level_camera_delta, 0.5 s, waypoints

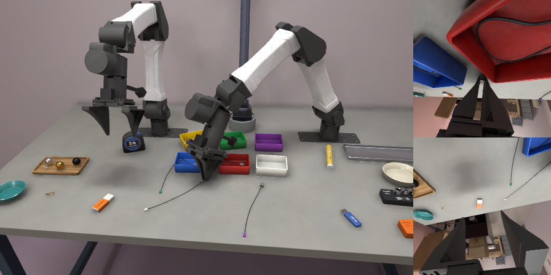R -247 407 736, -9 90 -42, 98 1 -18, 75. L -19 548 712, -38 85 -38, 71 0 -71, 10. Camera 1361, -2 51 86, 100 3 0

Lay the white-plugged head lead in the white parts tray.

R500500500500500500500 L447332463495504510490
